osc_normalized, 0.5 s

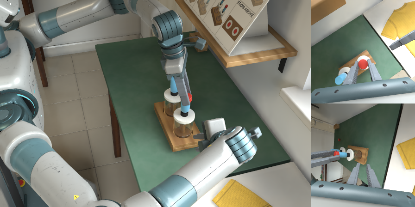R 580 -344 944, 0 71 -71, 1 -71 -71, 26. L 593 -185 987, 25 -12 -96, -43 -90 0, 35. Base. Camera 251 -992 1720, 21 72 -66, 96 -27 1

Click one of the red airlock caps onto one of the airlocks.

[0.000, 0.000, 0.000, 0.000, 0.000, 0.000, 0.60, 0.000, 0.006, -0.022, 0.000, 0.000, 0.000, 0.63, 0.000, 0.000, 0.000]
